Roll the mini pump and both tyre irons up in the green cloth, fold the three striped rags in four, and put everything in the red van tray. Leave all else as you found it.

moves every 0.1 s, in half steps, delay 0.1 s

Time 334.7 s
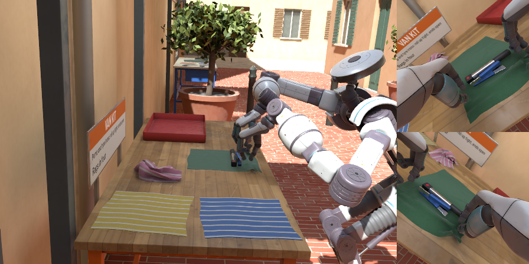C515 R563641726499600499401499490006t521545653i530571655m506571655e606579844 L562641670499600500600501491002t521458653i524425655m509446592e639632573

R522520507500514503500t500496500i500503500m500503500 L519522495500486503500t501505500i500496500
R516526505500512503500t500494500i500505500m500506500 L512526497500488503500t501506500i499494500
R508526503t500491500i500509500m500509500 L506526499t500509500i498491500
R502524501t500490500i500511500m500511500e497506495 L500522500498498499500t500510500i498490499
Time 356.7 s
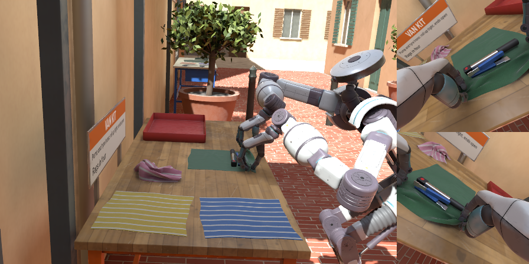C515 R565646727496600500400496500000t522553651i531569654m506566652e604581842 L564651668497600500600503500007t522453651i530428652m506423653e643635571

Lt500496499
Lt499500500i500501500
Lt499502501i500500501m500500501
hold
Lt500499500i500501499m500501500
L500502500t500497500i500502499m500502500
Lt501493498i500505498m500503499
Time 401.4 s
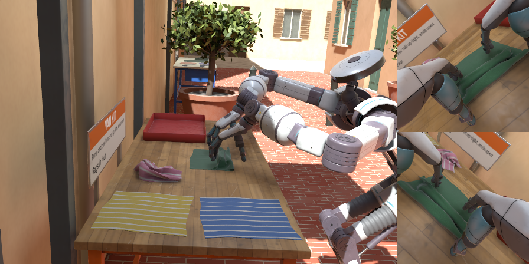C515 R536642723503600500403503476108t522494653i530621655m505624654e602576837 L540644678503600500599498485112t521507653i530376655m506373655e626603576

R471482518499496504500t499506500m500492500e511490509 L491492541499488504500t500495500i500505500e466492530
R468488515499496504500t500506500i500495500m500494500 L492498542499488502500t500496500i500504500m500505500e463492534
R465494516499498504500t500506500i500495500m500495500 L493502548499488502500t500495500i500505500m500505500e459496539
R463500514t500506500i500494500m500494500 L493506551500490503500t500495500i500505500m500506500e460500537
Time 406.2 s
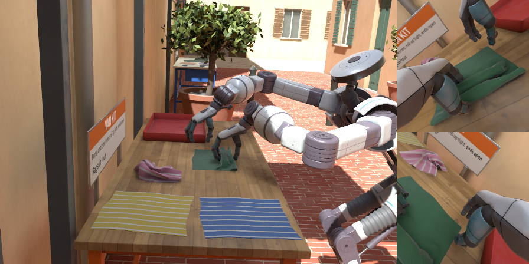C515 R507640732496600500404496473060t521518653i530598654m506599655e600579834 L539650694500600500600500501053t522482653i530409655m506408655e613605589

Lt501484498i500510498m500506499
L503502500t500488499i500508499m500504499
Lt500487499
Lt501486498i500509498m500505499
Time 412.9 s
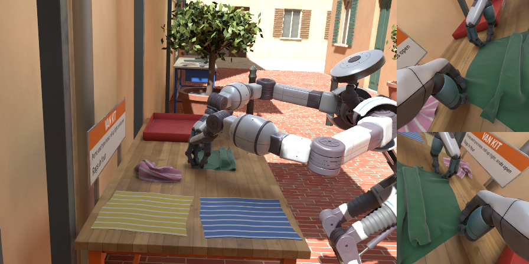C515 R508651730497600498426497433009t523547650i530574653m506579653e600590838 L507651670498600503571503430014t522456651i530424653m506420653e617610585

Rt500501500i500499500m500498500 L498508499t500496499i500503500m500503500
R499506502t500498501 Lt500497500i500502500
Rm500499501 Lm500502500
R497506500
R497508500t500500501i500499500m500498500 L497510500t500497500i500502500m500502500
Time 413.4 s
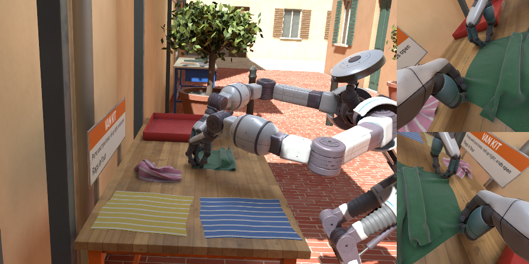C515 R508651730497600497426496433006t523548650i530572652m506576653e600590838 L507651670498600503571504430009t522454651i530426653m506423653e617610584

Rt500506499i500495499m500497499 Lt500494499i500504499m500503500
R497510500
Rm500498500 Lt500497499m500502500
Rt500500501i500500501 L496510502t500501501i500499501
Rt499498501i500502501m500500501 Lt500503501i500498501m500500501
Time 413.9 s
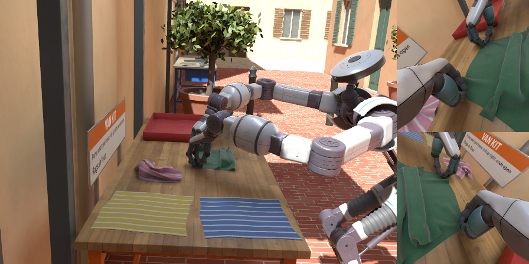C515 R508651730497600498426496433000t523552649i530568652m506573652e600590838 L507651670498600503571504430002t522450650i530430652m506426653e617610585

Rt499496502i500502501 Lt499504501i500497501
Rt499495502i500503501 Lt499504502
Rm500501501 Lt499505502i500498501
Rm500500501 Lt499505502m500498501
Rt500497501i500500501 Lm500499500
Rt500503499i500496499m500498499
Rt501510497i500492498m500496499 L500512497
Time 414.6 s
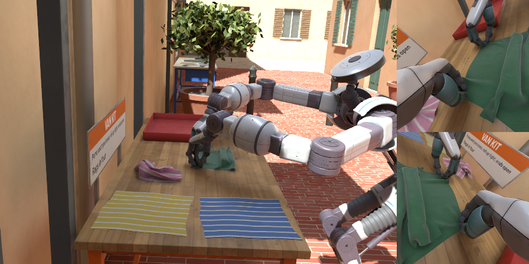C515 R508651730497600497426496433000t522551650i530570653m506573653e600590837 L507651670497600503571504430005t522452652i530426654m506426654e617610585

Rt502516494i500489496m500494498
Rt502515494i500490496m500495498
Rt502515494i499489496m500496499
Lt500506501
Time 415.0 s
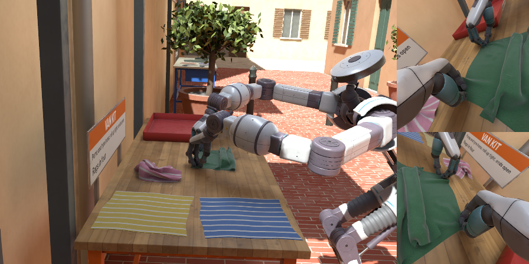C515 R508651730497600497426496433000t521555650i530567653m506566651e600590838 L507651670497600503571504430005t522451651i530426654m506426654e617610585

Rt503515494i499488496m500498500
Rm500497499
Rt503516494i500487495
hold
Rt503517493
Ri499486495
hold
Rm500497499
hold
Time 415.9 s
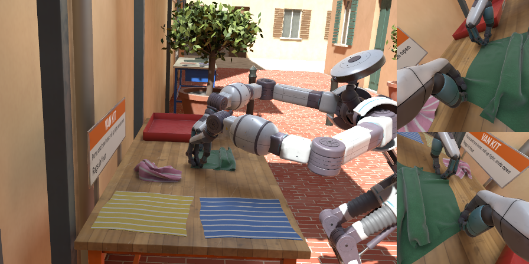C515 R508650730497600497426496433000t521555650i530566653m506564651e600590838 L507651670497600503571504430007t522453651i530426654m506426654e617610585

R500510500 L498508499
R500508500t503518493 L498504499
R500504497 L500498497
R501500498i499486494m501497499 L500490497
R501498498t503518492i499485494 L498486499
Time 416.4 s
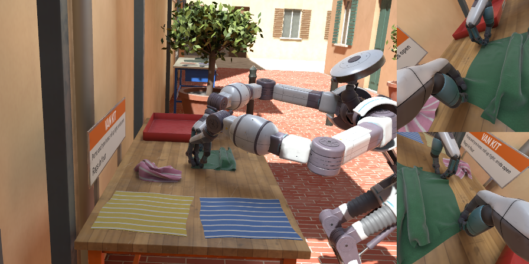C515 R508650730497600497426496433000t521556651i531567654m506564652e600589838 L507650670498600503571504430010t522457652i530426654m506426654e617609585

R500494500 L499484502t500504501i500498500m500498500
R500490500m500496499 L499486502
R500490500t503518492 L500486500500502500500i500497501m500497501
R501492498 L500488503500512500500t500505500i500495500m500495500
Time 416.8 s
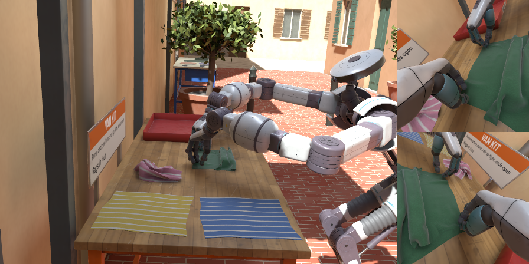C515 R508649730497600498426496433000t521556651i532566654m506564652e600589838 L507647670498600503571504429016t522460653i530424654m506424654e617608585

R501492498t503519492i498484493m500496498 L498490506500522500500t500502500i500498500m500498500e489494511
R501492498 L497492510500526500500t500504500i500496500m500496500
R500494500 L497490513500526500500t500502500i500498500m500499500
R500496500 L499494512498522499500t500505500i500495500m500496500
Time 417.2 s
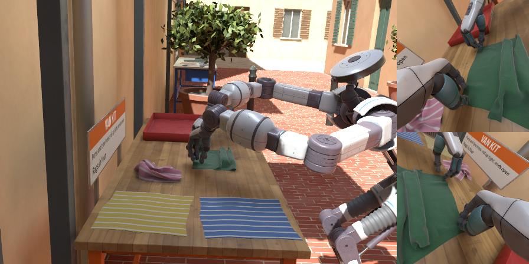C515 R508647730497600498426496433000t522556651i532566654m506563652e600588838 L506644672498600503557504418024t522464653i530419655m506419654e614608588

R500496500 L498498509500516500500t500507500i500493500m500493500
Rt502513495i497488495m500498499 L499500504500508500500t500507500i500493500m500493500
Rt501505498i498493498m500501501 Li500496500
Rt500498500i499498500m500503502
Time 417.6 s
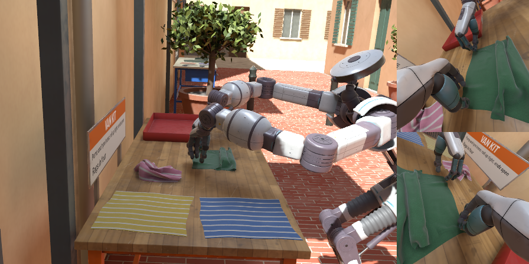C515 R508646730497600498426496433000t521555651i531567654m506564652e600588838 L506644673498600503550504414039t521471653i530412655m506412654e612608590

Rt500496501i500499500
R500500500i500500499m500502501 L500500500500502500500t500501500i500499500m500499500
R500494500t500497500i500501500m500502500 L500498500500506500500
R500486500t500496500i500503500m500503500 L500498500500510500500t500502500i500499500m500499500
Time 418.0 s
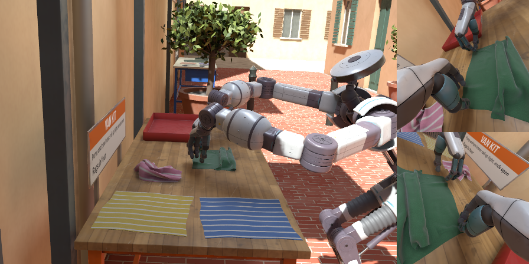C515 R508646730497600498426496433000t521551652i531567654m506567654e600587838 L506644673498600503549504413041t521472653i530411655m506411654e612609590

R502478501500502500500t500491501i500507501m500506501 L498498499501514498500i500499500m500499500
R502470501500504500500t500495501i500504500m500503500 L497498500501520498500t500502500i500499500m500498500
R502466501500504500500t500494501i499505500m500505500 L499498502500524500500t500502500i500498500m500498500
R503464502t500498500i499502500m500503500 L499496502498522499500
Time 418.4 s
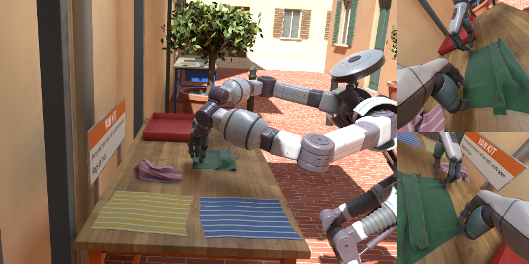C515 R509640730497600498425496434009t521543653i530573654m506572654e601585838 L506643673498600504536504407044t521474653i530410655m506409654e609610593

R503462505500502500500t501495500i499504500m500505500e506478505 L498496499498522499500t500502500i500498500m500498500
R505460509t501498500i500501500m500502500e506474505 L497496500500524500500e484494520
R508460516t501496500i500504500m500504500 L497496500500522500500t500503500i500498500m500498500
R508454522t500498500i500502500m500502500 L499492502500522500500t500502500
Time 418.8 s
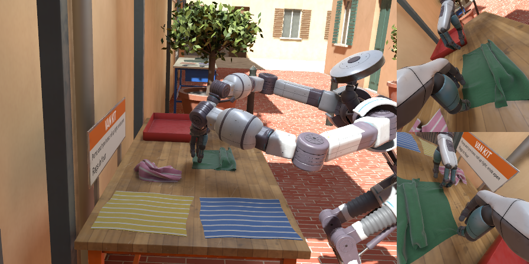C515 R510631732497600498424496435016t521539653i530576655m506576654e603580840 L505642673499600504519504402049t521476653i530408655m506407654e606609598

R511458531t500495500i500505500m500505500 L502502501498522499500t500503500i500497500m500498500
R512454537t500498500i500502500m500502500 L497498500498522499500t501501500i500499500
R511462531t500496500i500504500m500505500 L497496500498518499500t501502500i500498500m500498500
R507472523t500493500i500507500m500507500 L500498500500512500500
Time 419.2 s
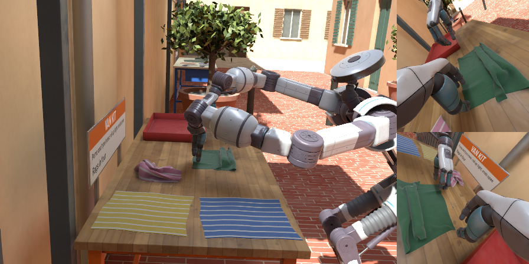C515 R512622739497600497424496435025t521536653i530580655m506581654e607577845 L505641673500600503503503400053t521478653i530405655m506405654e602609603

R504486511t500490500i500510500m500509500 L500498500500506500500
R502496501t500490500i500510500m500510500 L500500500t500501500
hold
hold
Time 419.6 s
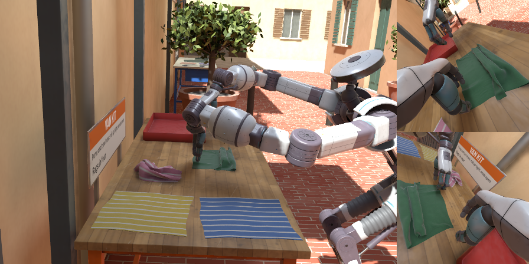C515 R513620741497600498424496435047t521524653i530592655m506592654e608577846 L505641673500600503500503400055t522480653i530404655m506404655e602608604

hold
R501500498498502499500
hold
R501500496495504496500
R501498493491506495500
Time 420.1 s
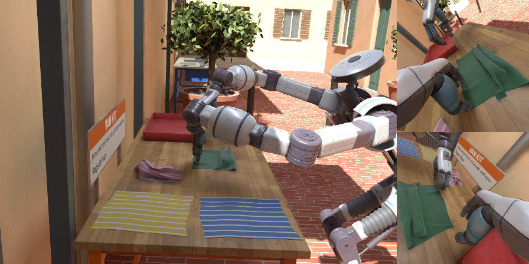C515 R513620740498600497423496436049t521523653i530593655m506593654e608577846 L505641673500600503501503400055t522480653i530404655m506404655e602608604

R500498490488506496500
R501498488487508494500
R503498487485512490500
R502496484481514488500
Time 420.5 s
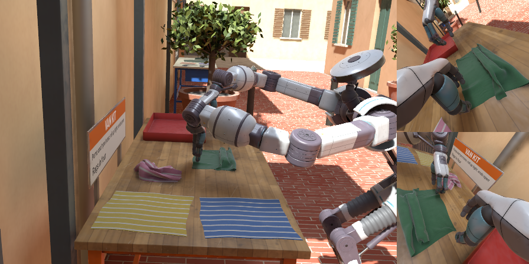C515 R513619738502599487419494441049t521523653i530593655m506593654e608579846 L505641673500600503501503400055t522480653i530404655m506404655e602608604

R501494483479514488500
R501494483476516489500
R502490481473518486500
R502488481471520482500
